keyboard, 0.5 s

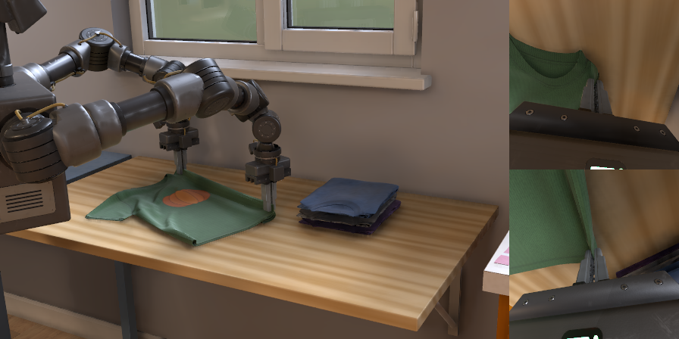R 13 625 1698, 0 100 0, 80 0 61, 4. L -245 624 2037, 0 100 0, 79 0 61, 3. Base. Camera 662, -1 30 95, 100 4 0

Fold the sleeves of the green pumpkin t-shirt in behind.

R> d18 f9 w14 e1 x4 L> d21 f9 w17 x3
